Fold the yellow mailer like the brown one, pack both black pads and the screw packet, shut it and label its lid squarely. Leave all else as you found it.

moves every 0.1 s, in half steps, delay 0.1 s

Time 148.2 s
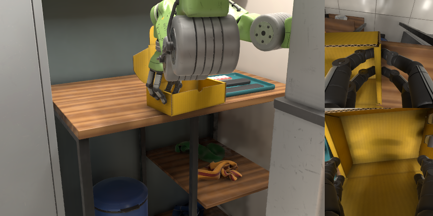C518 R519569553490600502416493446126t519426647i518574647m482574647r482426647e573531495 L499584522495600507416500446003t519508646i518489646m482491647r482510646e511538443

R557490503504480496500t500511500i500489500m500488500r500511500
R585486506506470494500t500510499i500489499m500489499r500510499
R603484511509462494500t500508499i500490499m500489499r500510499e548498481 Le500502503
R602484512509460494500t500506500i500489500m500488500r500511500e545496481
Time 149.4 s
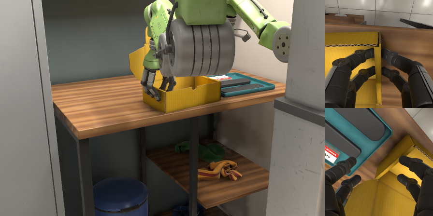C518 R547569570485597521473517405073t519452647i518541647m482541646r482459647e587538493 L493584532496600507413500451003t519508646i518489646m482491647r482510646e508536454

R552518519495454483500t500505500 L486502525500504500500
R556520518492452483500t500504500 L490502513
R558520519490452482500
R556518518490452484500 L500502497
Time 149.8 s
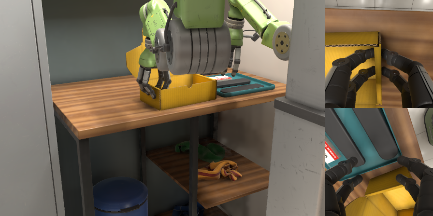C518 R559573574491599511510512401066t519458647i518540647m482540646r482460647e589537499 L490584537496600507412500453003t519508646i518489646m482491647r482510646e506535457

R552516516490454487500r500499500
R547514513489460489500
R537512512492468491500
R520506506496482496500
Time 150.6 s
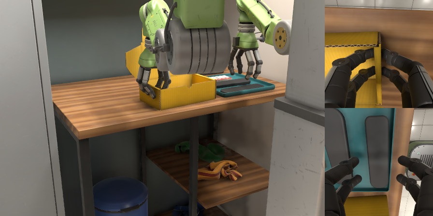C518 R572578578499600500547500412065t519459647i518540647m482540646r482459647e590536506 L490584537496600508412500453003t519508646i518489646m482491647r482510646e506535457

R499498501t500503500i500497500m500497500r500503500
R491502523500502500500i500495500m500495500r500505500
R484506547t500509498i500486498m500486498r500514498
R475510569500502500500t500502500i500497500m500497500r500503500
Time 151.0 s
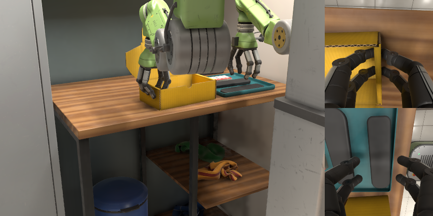C518 R571579582500600500546500411059t519462647i518537647m482537646r482463647e589534511 L490584537496600508412500453003t519508646i518489646m482491647r482510646e506536457

R470514580501504499500t500499500i500503500m500503500r500497500 Lt500475486i500536477m500536477
R472512575503504500500t500497501i500506501m500506501r500494501
R478506558
R488502531503502500500
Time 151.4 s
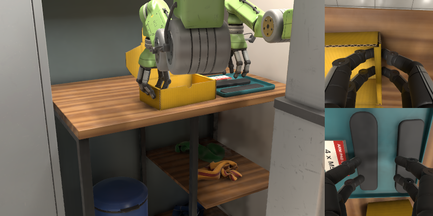C518 R565582598500600499544499410058t519463647i518536647m482536646r482463647e585527525 L490584537496600508412500453003t519508646i518489646m482491647r482510646e506535457

hold
hold
R500498497503500500500
hold
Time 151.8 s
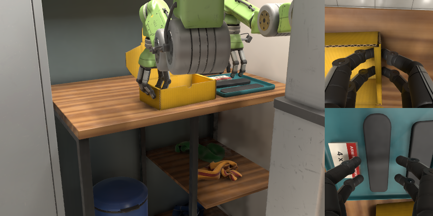C518 R564582601500600500544500410058t519463647i518537647m482537646r482463647e584526526 L490584537496600508412500453003t519508646i518489646m482491647r482510646e506536457

R500502497
R500520497
R500540497500502500500
R500540497
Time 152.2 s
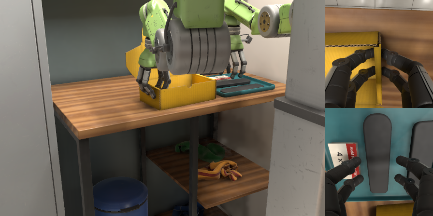C518 R564585601500600500544500410058t519463647i518537647m482537646r482463647e584528526 L490584537496600508412500453003t519508646i518489646m482491647r482510646e506536457

R500530497
R501516496
hold
hold
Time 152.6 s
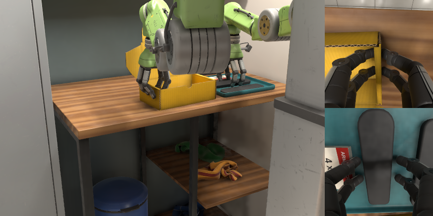C518 R565591601500600500543500410058t519463647i518537647m482537646r482463647e584530526 L490584537496600508412500453003t519508646i518489646m482491647r482510646e506535457

hold
hold
hold
R497496497
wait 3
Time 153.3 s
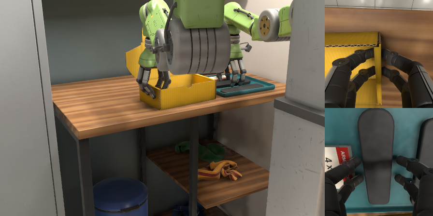C518 R564591600500600500543500410058t519463647i518537647m482537646r482463647e584530526 L490584537496600508412500453003t519508646i518489646m482491647r482510646e506535457

Rt500506500i500494500m500495500r500506500 Lt500487494i500520490m500520490r500482491
Rt500511500i500489500m500489500r500511500 Lt500499500i500501500m500501500r500499500
Rt500503500i500496500m500496500r500504500 Lt500501500i500499500m500499500r500501500
Rt500505498i500491498m500491498r500509498 Lt500501500i500499500m500499500r500501500
Rt500510497i500484496m500486496r500515496 Lt500502499i500499499m500499499r500501499
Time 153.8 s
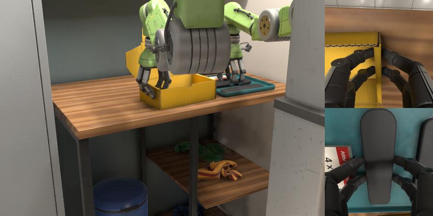C518 R564591600500600500543500410049t519468647i518532647m482532646r482468647e584530526 L490584537496600508412500453008t519510647i518486647m482488647r482512646e506536457

Rt500512497i500482495m500484496r500516495 Lt500502499i500498499m500498499r500502499
Ri500483496r500516496 Lt500510499i500492500m500491499r500509500
Lt500510500i500490500m500490500r500511501
Li500494500m500493500r500507501
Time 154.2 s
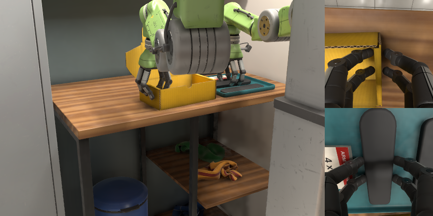C518 R564591601500600500543500410047t519469646i518531646m482531646r482469646e584530525 L490584537496600507412500453023t519519646i518480646m482482646r482519646e506536457

Li500499500r500502500
R500482497 L500484497r500499500
R500452497e500490503 L500458497501498499500
R500426489503504500500e496492499 L500436500503500497500
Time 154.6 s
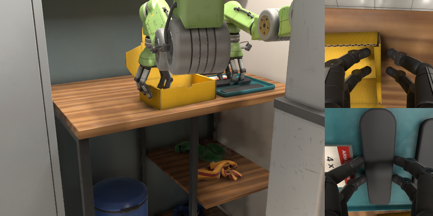C518 R564587601500600500543500410047t519469646i518531646m482531646r482469646e584529525 L491580537496600508412500452026t519521646i518479646m482479646r482521646e506534457

R497416475506512497500 L499424501506510494500
R493420453510524493500 L499422504510522490500
R491436431516536490500 L497432506513534487500
R484452421518540490500 L494438508517542486500
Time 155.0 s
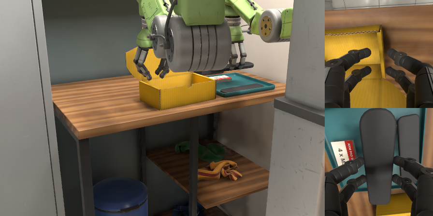C518 R563570592505600508527507404047t519469646i518531646m482531646r482469646e583531516 L491565539504599514406509467026t519521646i518479646m482479646r482521646e504527458

R474464419516534493500 L494438508520544486500
R457478425507518496500 L494438508523544486500e474494508
R433494431499498499500e489500477 L496438510524546488500e476492507
R413504437492484500500 L496440510527544490500
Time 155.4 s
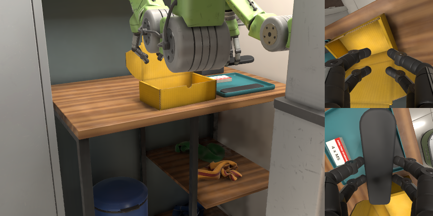C518 R554566576510598515515513402047t519469646i518531646m482531646r482469646e580533503 L490551541521594526402521503026t519521646i518479646m482479646r482521646e499524459

R404508440489476503500 L496442510528542492500
R403510438487472504500 L496440510528540492500
R402510440487470504500 L497438508530540493500
R404510442487472504500 L493446507531540495500
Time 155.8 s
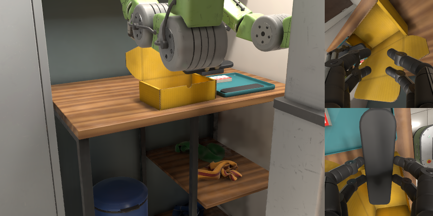C518 R532568564506600508534506406047t519469646i518531646m482531646r482469646e572531500 L489538544537586537410522537026t519521646i518479646m482479646r482521646e494521459

R410510445487472507500 L483462508531540497500
R420524455490476507500e467492498 L466488508525538500500
R435546471493482504500e473504498 L449520508520538503500e477500511
R456566490496490504500e486506503 L433546509517538506500e452508522
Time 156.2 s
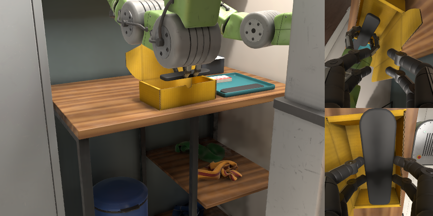C518 R514574554502600501550500413047t519469646i518531646m482531646r482469646e565530499 L483535547548578540426513566026t519521646i518479646m482479646r482521646e487520462

R477578505e496500501 L424558508515538507500e445512529
R491572511e500496503 L428556506513534507500e449506528
R500554508501500501500 L439548504510528507500
R506532503 L460534500508518506500
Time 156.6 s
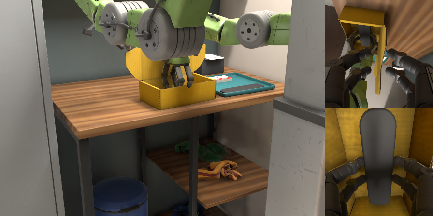C518 R510589556501600500551499414047t519469646i518531646m482531646r482469646e564530500 L467547549555577533445503584026t519521646i518479646m482479646r482521646e476521468

R506510500501500501500 L484512498506508503500
hold
hold
hold
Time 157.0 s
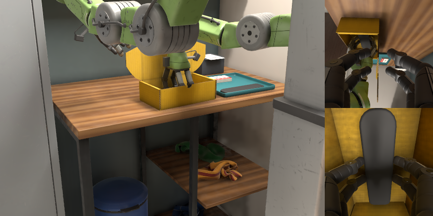C518 R511591556500600500551500414047t519469646i518531646m482531646r482469646e564531500 L465549549556576533449501586026t519521646i518479646m482479646r482521646e475521468

hold
hold
R503498500
R506498500 L503498497
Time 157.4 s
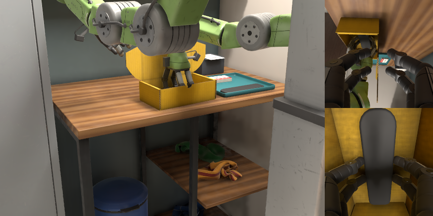C518 R511591556501600500551500414047t519469646i518531646m482531646r482469646e564531500 L465549549556576533448501586026t519521646i518479646m482479646r482521646e475521468

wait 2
R501498499
Rt500508498i500487497m500489497r500511497
Rt500503499i500496499m500496499r500504499
Rt500499500i500501500m500501500r500499500
Rt500499500i500501500m500501500r500499500
Rt500498500i500502500m500502500r500499500
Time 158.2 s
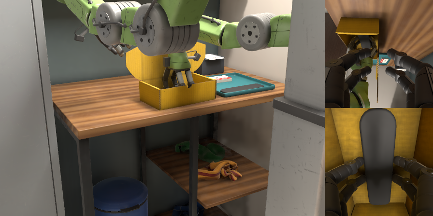C518 R511591556500600500551500414050t519467646i518533646m482532646r482468646e564531500 L465549549556576533448501586026t519521646i518479646m482479646r482521646e475521468

Rt500498500i500502500m500502500r500498500
hold
hold
hold
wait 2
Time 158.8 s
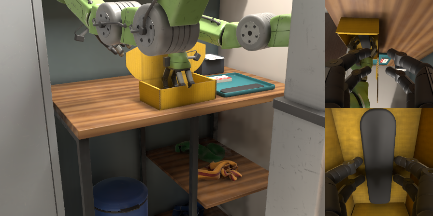C518 R511591556501600500551500414053t519465646i518535646m482534646r482466646e564531500 L465549549556576533448501586026t519521646i518479646m482479646r482521646e475521468

Ri500501500
R503500497
hold
Ri500501500
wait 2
R501486499t500499500i500502500m500501500r500499500
R503472497
R506448492m500502500r500498500
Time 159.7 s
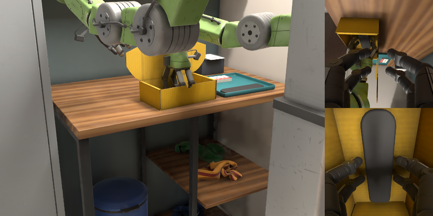C518 R511588556500600500551500414055t519465646i518536646m482534646r482465646e565530500 L465549549556576533448501586026t519521646i518479646m482479646r482521646e475521468

R511430489
R528426492497504503500t500499500
R551434500496510507500
R579456515491516511500
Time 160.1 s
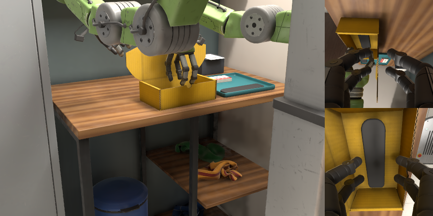C518 R517574555498600500548501412057t519464646i518537646m482536646r482464646e569525498 L465549549556576533448501586026t519521646i518479646m482479646r482521646e475521468

R604476526487522515500
R614486531486524517500
R614488531486524517500
R611488531486524517500
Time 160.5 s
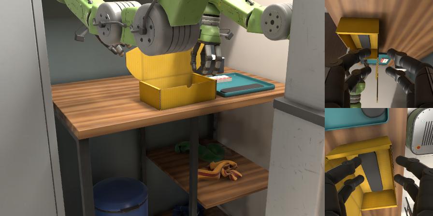C518 R540570561484598492533497405057t519464646i518537646m482536646r482464646e583524498 L465549549556576533448501586026t519521646i518479646m482479646r482521646e475521468

R606488531484526515500
R585492523484532510500
R559496518486540503500
R535500513487546496500e511498511
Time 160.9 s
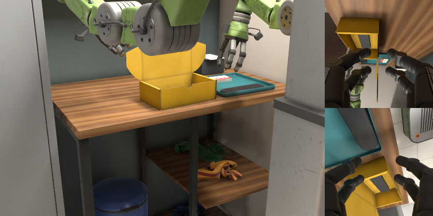C518 R558568566473595486509488401057t519464646i518537646m482536646r482464646e593521500 L465549549556576533448501586026t519521646i518479646m482479646r482521646e475521468

R520502509487550493500e504504510
R511502506489550491500e501500507
R510502507489550491500e500500506
R511504506489552491500e501506507 Le499498501
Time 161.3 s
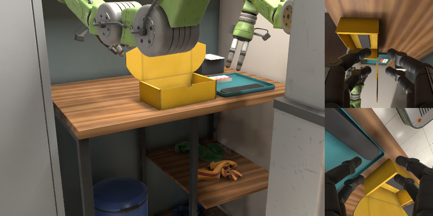C518 R561569568473596488471480406057t519464646i518537646m482536646r482464646e594521501 L465549549556576533448501586026t519521646i518479646m482479646r482521646e475521468

R514504506487554493500
R514504506487554493500
R513504507489552494500e503500506 Le497496503
R513504507489552494500e503508506 Le499494501
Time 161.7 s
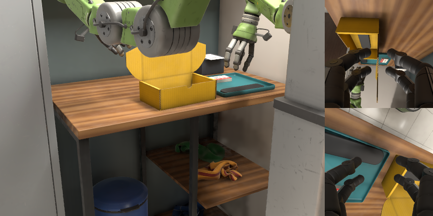C518 R564570570474596489436474428057t519464646i518537646m482536646r482464646e595521501 L465549549556576533448501586026t519521646i518479646m482479646r482521646e475521468

R511502506489552494500
R511504506489552494500
R513504507489554494500
R513502507489554494500
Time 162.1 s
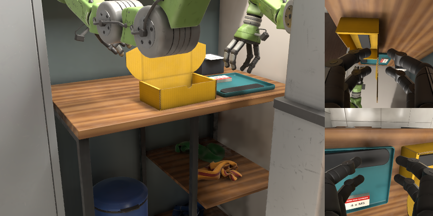C518 R566571572474596491412472462057t519464646i518537646m482536646r482464646e595521502 L465549549555576533448501586026t519521646i518479646m482479646r482521646e475520468

R513502507489552494500
R513504507487552496500
R511502506490548496500
R507502501494528497500
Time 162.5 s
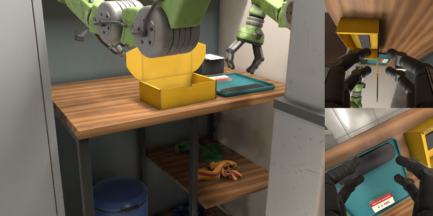C518 R569572574474596493403474501057t519464646i518537646m482536646r482464646e596519502 L465549549556576533448501586026t519521646i518479646m482479646r482521646e475520468

hold
R501498499500502500500
hold
hold
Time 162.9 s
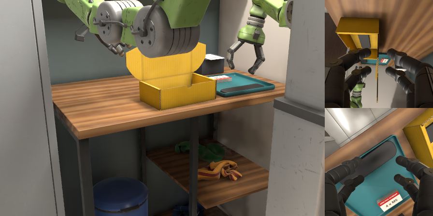C518 R569572574474596493403475505057t519464646i518537646m482536646r482464646e596519502 L465549549556576533448501586026t519521646i518479646m482479646r482521646e475520468

hold
hold
R500500497
R499500496
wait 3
